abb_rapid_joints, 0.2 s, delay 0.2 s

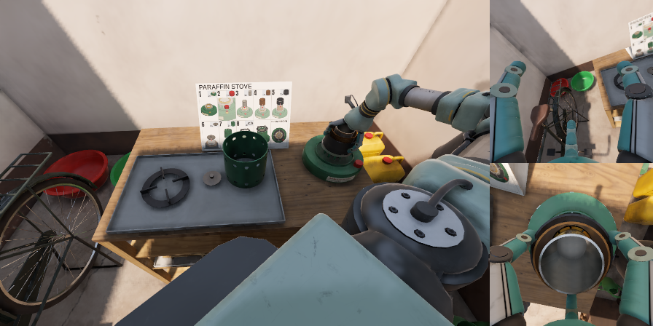R joints 83 101 -99 83 -105 68 -77, 303 -720 1005, 26 -9 -96, -76 -64 -14, 113, tips 0 -65 147, 56 34 147, -54 32 147. L joints 80 81 -38 129 -116 71 -76, 474 309 1393, 86 -38 -35, -39 -92 5, 142, tips 0 82 147, 71 -41 147, -71 -41 147. Torso joints 482. Base. Head -38 49. Camera 85 -50 1515, 52 -41 -75, -62 -78 0
T_ROB_R: MoveAbsJ [82.6,101.4,-99.1,82.8,-105.3,68.0,-76.7], vmax, fine, tool0;
T_ROB_R: g_MoveTo 112.9;
T_ROB_R: Set_thumb [0.0,-65.3,146.8];
T_ROB_R: Set_index [55.7,33.8,146.7];
T_ROB_R: Set_middle [-54.0,32.3,147.0];
T_ROB_L: MoveAbsJ [79.8,81.1,-38.5,129.4,-116.2,70.9,-75.8], vmax, fine, tool0;
T_ROB_L: g_MoveTo 142.1;
T_ROB_L: Set_thumb [0.0,82.0,146.6];
T_ROB_L: Set_index [71.1,-41.0,146.5];
T_ROB_L: Set_middle [-71.1,-41.0,146.5];
Set_torso [482.1];
Set_base [0.0,0.0,0.0];
Set_head [-38.3,48.7];

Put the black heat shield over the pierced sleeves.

T_ROB_R: MoveAbsJ [82.7,101.5,-98.6,82.9,-105.6,68.7,-76.9], vmax, fine, tool0;
T_ROB_R: g_MoveTo 118.4;
T_ROB_R: Set_thumb [0.0,-69.1,146.8];
T_ROB_R: Set_index [58.6,35.4,146.9];
T_ROB_R: Set_middle [-56.6,33.8,147.1];
T_ROB_L: MoveAbsJ [79.8,81.0,-38.4,129.3,-116.2,70.9,-75.9], vmax, fine, tool0;
Set_base [0.1,0.0,0.0];
Set_head [-38.2,48.7];
